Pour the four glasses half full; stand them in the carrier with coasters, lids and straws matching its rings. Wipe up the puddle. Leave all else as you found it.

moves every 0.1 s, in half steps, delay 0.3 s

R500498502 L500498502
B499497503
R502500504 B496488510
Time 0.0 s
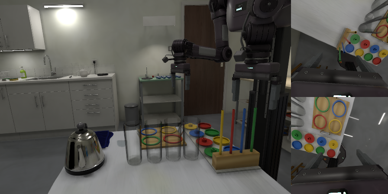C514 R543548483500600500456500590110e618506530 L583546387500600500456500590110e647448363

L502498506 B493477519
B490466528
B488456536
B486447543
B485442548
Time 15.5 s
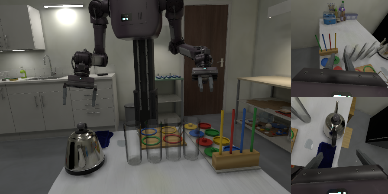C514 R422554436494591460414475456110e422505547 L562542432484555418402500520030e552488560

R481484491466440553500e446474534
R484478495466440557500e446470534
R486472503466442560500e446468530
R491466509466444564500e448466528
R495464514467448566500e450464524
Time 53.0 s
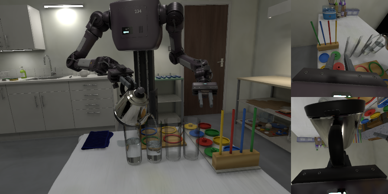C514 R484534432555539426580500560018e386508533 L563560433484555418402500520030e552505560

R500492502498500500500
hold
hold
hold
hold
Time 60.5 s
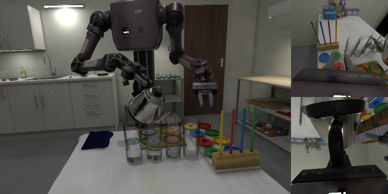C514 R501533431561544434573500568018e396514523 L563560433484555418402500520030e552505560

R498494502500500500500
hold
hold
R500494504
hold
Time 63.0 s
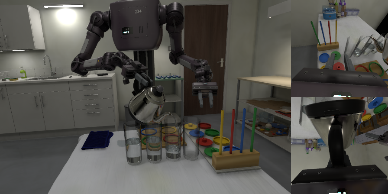C514 R502532431560546435573500568018e397514521 L563560433484555418402500520030e552505560

hold
R498496504
hold
hold
hold
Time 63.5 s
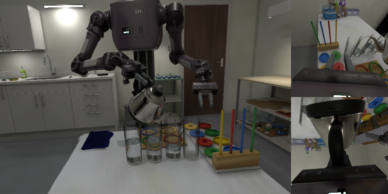C514 R502532431560546435573500568018e397514521 L563560433484555418402500520030e552505560

hold
hold
hold
hold
hold
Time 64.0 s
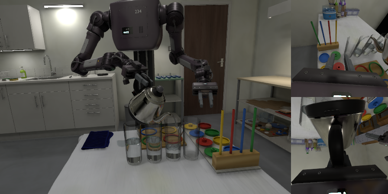C514 R502532431560546435573500568018e397514521 L563560433484555418402500520030e552505560

hold
R498494502500500500500
hold
R498492502500500502500
hold
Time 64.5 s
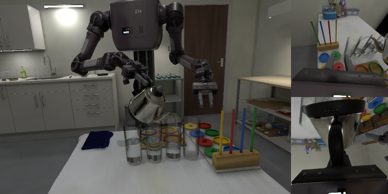C514 R502532431560546435573500568018e397514521 L563560433484555418402500520030e552505560

R500492504
hold
hold
R498494502500500500500
hold
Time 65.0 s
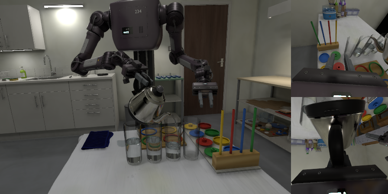C514 R502532430560548435573500568018e398514520 L563560433484555418402500520030e552505560

R498494502500500500500
hold
R498492502
hold
R500494504500500500500
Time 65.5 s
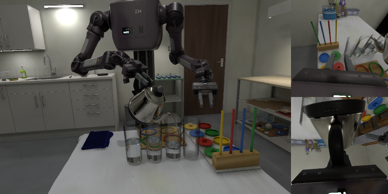C514 R502532430559548436573500568018e398514520 L563560433484555418402500520030e552505560

R500494504
hold
hold
hold
R498494502500500500500
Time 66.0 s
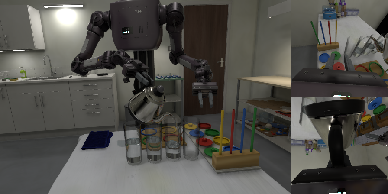C514 R503532430559549436573500568018e398514519 L563560433484555418402500520030e552505560

hold
hold
hold
R498494504500500500500
hold
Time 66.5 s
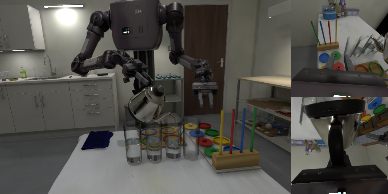C514 R503531430559549436573500568018e398514519 L563560433484555418402500520030e552505560

hold
R500494502500500500500
hold
hold
R498494504
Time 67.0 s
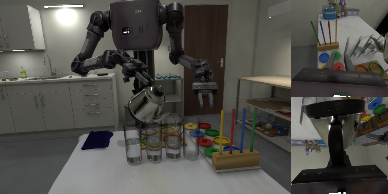C514 R503531430559550436573500568018e398514519 L563560433484555418402500520030e552505560

R498494504500500500500
hold
hold
R498494502
R498494502500500500500
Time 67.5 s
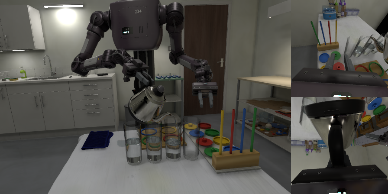C514 R503531430559550437573500568018e399514518 L563560433484555418402500520030e552505560

hold
hold
R498494504
R498494504500500500500
hold
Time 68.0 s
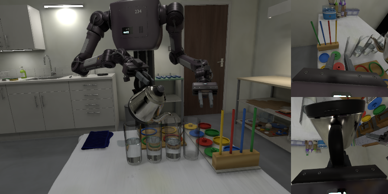C514 R503531429559551437573500568018e399514518 L563560433484555418402500520030e552505560

hold
hold
R498496504
hold
hold
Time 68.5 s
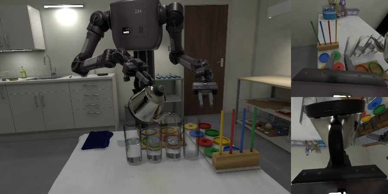C514 R503531429559551437573500568018e399514518 L563560433484555418402500520030e552505560

hold
hold
R498494502500500500500
hold
R500492502500500502500
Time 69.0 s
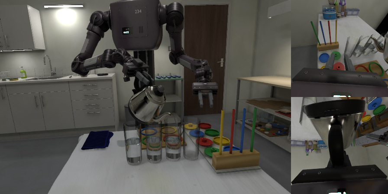C514 R503531429559551437573500568018e399514518 L563560433484555418402500520030e552505560

hold
R500492502500500500500
hold
hold
R498496504
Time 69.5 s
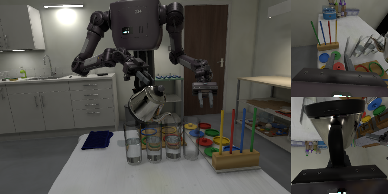C514 R503531429558552437573500568018e400514517 L563560433484555418402500520030e552505560

R495500508498500496500
R491504513493500492500
R487508517489500491500
R485508517489500491500
R485508517491500491500
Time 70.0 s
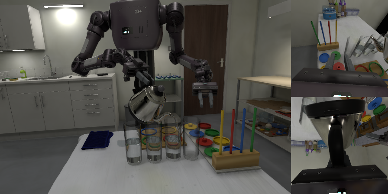C514 R503531429559550437573500568018e399514517 L563560433484555418402500520030e552505560

R487506515491500491500
R491508513491500493500
R495502510494500494500
R511482511496496496500
R531462512498492498500
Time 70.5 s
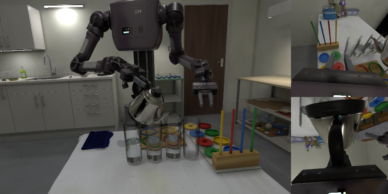C514 R500534433563539433573500568018e394513525 L563560433484555418402500520030e552505560

R548470505498492498500
R554496496498492498500e541516477
R551516490500492498500
R543522489500494500500
R524514494
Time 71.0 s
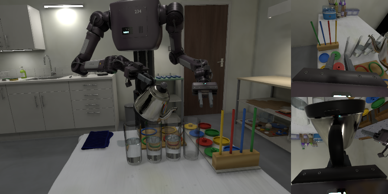C514 R507531434567536435570500572018e396514524 L563560433484555418402500520030e552505560

R504502502
L496496504498500500500
hold
hold
L500500502
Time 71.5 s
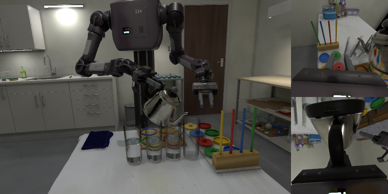C514 R515536431569536437567500574018e404517519 L563560433484555418402500520030e552505560

R500494502498500498500
hold
hold
hold
hold
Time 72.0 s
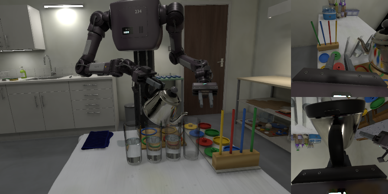C514 R515536431569536437567500574018e404517519 L563560433484554418402500519030e552505560

hold
hold
hold
R502492500504500504500
R506488496509500511500
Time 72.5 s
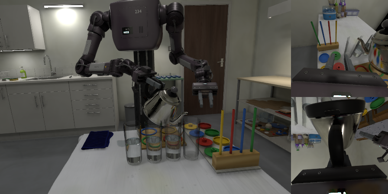C514 R515536431569536437567500574018e404517520 L563560433484554418402500520030e552505560

R509482491509500511500
R511482491509500509500
R509484491509500507500
R508484493507500508500
R506486498504500506500
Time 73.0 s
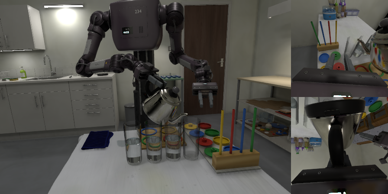C514 R517534430566546440567500574018e407517515 L563560433484554418402500519030e552505560

R504486498502500504500
R502490500
R502490500502500502500
R500492502502500504500
R500492500
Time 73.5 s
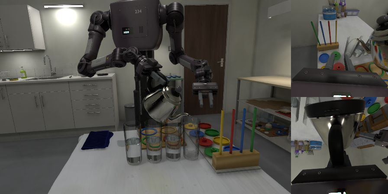C514 R519531427563553443567500574018e412516509 L563560433484554418402500520030e552505560

R500494502500500502500
R500492502
R498492502502500500500
R498494502
R498494502500500502500
